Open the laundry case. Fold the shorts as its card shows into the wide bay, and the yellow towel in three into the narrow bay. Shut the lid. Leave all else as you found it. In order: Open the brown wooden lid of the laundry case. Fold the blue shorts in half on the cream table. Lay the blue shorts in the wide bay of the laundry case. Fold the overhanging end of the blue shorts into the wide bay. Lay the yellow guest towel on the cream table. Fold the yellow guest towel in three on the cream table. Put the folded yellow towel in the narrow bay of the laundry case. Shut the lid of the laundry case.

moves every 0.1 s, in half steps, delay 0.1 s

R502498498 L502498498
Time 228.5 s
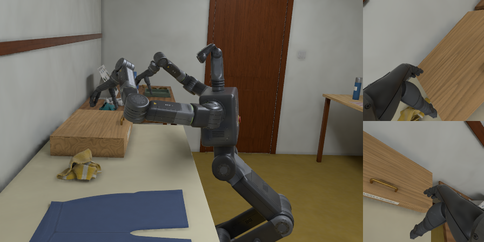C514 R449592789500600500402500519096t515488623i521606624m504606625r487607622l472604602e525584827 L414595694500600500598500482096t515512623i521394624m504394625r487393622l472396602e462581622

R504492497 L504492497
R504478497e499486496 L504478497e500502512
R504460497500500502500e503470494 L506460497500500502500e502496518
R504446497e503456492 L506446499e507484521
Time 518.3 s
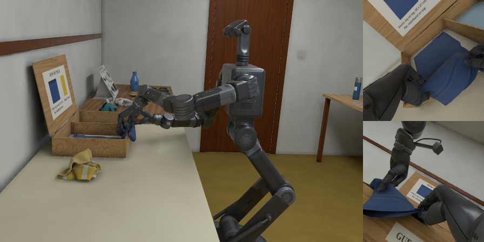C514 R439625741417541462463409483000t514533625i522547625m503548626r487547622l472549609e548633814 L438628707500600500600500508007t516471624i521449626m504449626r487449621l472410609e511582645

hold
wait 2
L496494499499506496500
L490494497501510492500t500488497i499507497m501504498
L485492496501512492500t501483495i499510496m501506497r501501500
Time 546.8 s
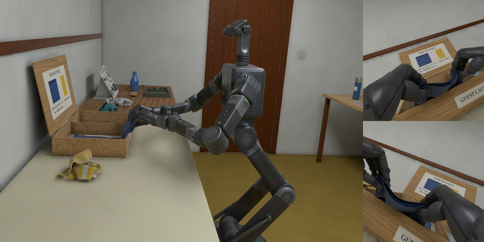C514 R441622740435560453440422484000t516538625i522554627m502550626r488547622l473549609e529610833 L451618709431562538566575498001t514465625i522449626m503449627r487453622l472451609e543610625

R498480498498514474500 L488484498495492476500
R498482498500510474500 L488486498497492476500
R496484499500506474500 L486488498497494476500
R494482499500504474500 L486486498497496476500t507453474i497525487
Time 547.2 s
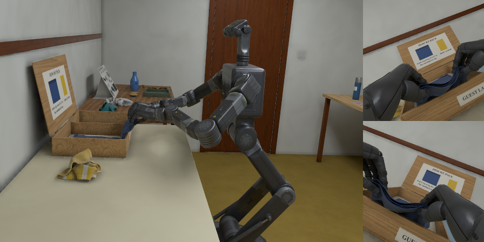C514 R440619740443571458425434490000t517539625i522554627m502549626r488547622l473549609e522602833 L448616709441574532578563501001t514465625i522449626m503449627r487453622l472451609e535603625

R492482501500504474500 L486486498497496476500
R494482501500504474500e467454498 L486486498498494474500e465460509
R494482499500504474500 L486488498498494474500e465462511
R492482499500504474500 L484486498497494476500i497526487e467464512
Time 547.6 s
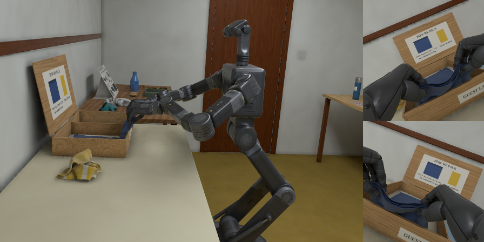C514 R439617740456580460414449492000t517539625i522554627m502549626r488547622l473549609e516593832 L445615708454584529588548503001t514465625i521449626m503449627r487453622l472451609e528595627

R492482497500502474500 L484488498497494476500e470468514
R494482499500502472500 L486486498497496476500
R494484499500504474500 L486488498497496476500t507452473
R494484499500504474500 L486486498499494476500
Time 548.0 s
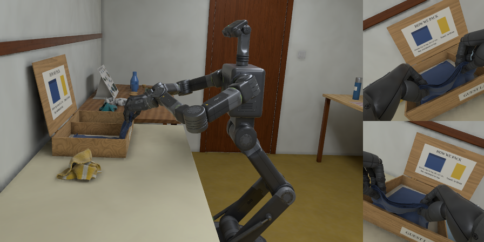C514 R437614740472588461406467493000t517539625i522554627m502549626r488547622l473549609e511586830 L442613707468591526595532505001t514466626i521450625m503449627r487453622l472451609e522589630

R494484499500504474500 L486488498499494476500
R492482499500504474500 L483488496497494476500
R492484499501504476500 L486490498497496478500
R496488499500502484500 L492490499498498486500
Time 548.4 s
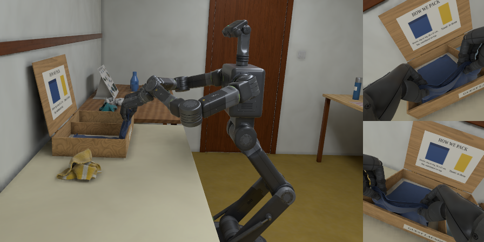C514 R436612739487592462401485496000t517539625i522554627m502549626r488547622l473549609e507581826 L439611707483596523598515509001t514466626i521450625m503449627r487453622l472451609e517584635

L498494498499498494500
hold
L504498501
hold
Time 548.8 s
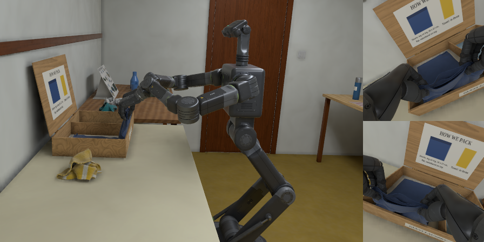C514 R435611739492592462401490497000t517539625i522554627m502549626r488547622l473549609e506580825 L438610707487597523599511510001t514466626i521450625m503449627r487453622l472451609e516583636

hold
hold
L502500500
hold
hold
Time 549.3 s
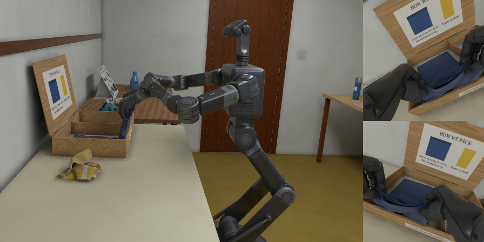C514 R435611739492592462401490497000t517539625i522554627m502549626r488547622l473549609e506580825 L438611707487597523599511510001t514466626i521450625m503449627r487453622l472451609e516583636

hold
B503500500
B512500500
B525500500
